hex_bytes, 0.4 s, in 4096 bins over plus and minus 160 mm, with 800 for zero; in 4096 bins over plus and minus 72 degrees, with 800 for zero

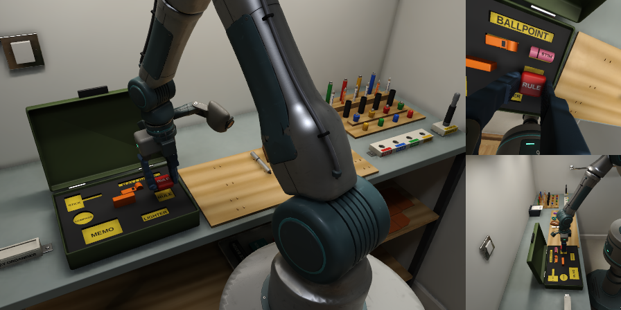R -140 619 779, 9 99 5, 88 -10 46, 41. Base. Camera 1572, 1 57 82, 100 -2 0

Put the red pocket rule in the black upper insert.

7F97DD92C7FB80C80190B800800800
